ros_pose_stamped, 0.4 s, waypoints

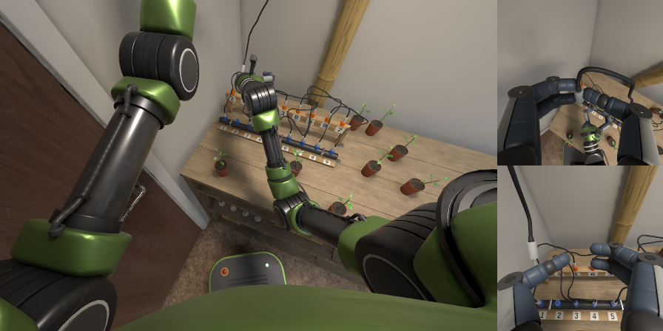R 733 -135 1178, 83 -45 -33, -47 -88 3, 26, tips 0 -22 130, 12 21 131, -12 21 131. L 786 -42 1497, 65 3 -76, -6 -99 -9, 5, tips 0 11 128, 12 -11 130, -12 -12 131. Base. Camera 102 -10 1610, 50 -7 -86, -13 -99 0
right_pose: {position: {x: 0.7327, y: -0.1350, z: 1.1778}, orientation: {x: 0.794, y: -0.188, z: 0.558, w: 0.150}}
right_gripper: {position: 0.0264}
right_thumb: {thumb_x: 0.0000, thumb_y: -0.0222, thumb_z: 0.1296}
right_index: {index_x: 0.0115, index_y: 0.0213, index_z: 0.1309}
right_middle: {middle_x: -0.0115, middle_y: 0.0212, middle_z: 0.1306}
left_pose: {position: {x: 0.7859, y: -0.0416, z: 1.4974}, orientation: {x: -0.937, y: 0.046, z: -0.344, w: 0.030}}
left_gripper: {position: 0.0054}
left_thumb: {thumb_x: 0.0000, thumb_y: 0.0110, thumb_z: 0.1282}
left_index: {index_x: 0.0115, index_y: -0.0113, index_z: 0.1303}
left_middle: {middle_x: -0.0115, middle_y: -0.0117, middle_z: 0.1308}
base: {forward: 0.0000, left: 0.0000, turn_left: 0.000}

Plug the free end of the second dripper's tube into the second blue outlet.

right_pose: {position: {x: 0.7139, y: -0.0708, z: 1.2080}, orientation: {x: 0.782, y: -0.209, z: 0.566, w: 0.153}}
right_gripper: {position: 0.0262}
right_thumb: {thumb_x: 0.0000, thumb_y: -0.0226, thumb_z: 0.1300}
right_middle: {middle_x: -0.0115, middle_y: 0.0213, middle_z: 0.1306}
left_pose: {position: {x: 0.7862, y: -0.0411, z: 1.4973}, orientation: {x: -0.937, y: 0.046, z: -0.344, w: 0.030}}
left_gripper: {position: 0.0000}
left_thumb: {thumb_x: 0.0000, thumb_y: 0.0047, thumb_z: 0.1249}
left_index: {index_x: 0.0115, index_y: -0.0062, index_z: 0.1274}
left_middle: {middle_x: -0.0115, middle_y: -0.0056, middle_z: 0.1276}
